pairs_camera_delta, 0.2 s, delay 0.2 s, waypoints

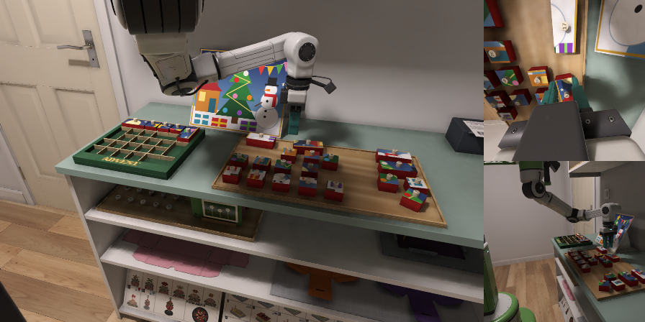R 154 -99 893, -1 86 52, 16 -51 84, 30. Base. Camera 467, 0 -85 -52

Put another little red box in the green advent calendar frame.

position x=+45 y=+14 z=-1 rotation rx=+0.3 ry=-1.0 rz=-0.8 | base forward=+0 left=+0 turn_left=+0.0
